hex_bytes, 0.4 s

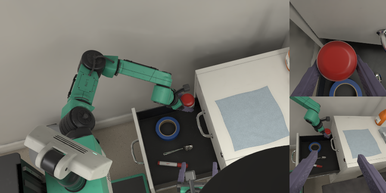R 55 1136 289, 13 64 76, 99 -13 -5, 80. L 38 1544 673, 46 86 21, 43 0 -90, 61. Camera 2185, -9 90 42, 100 9 0

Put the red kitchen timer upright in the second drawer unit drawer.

7FF8007FF7FF8008010005C98EBB8D80E7FF7E85DE
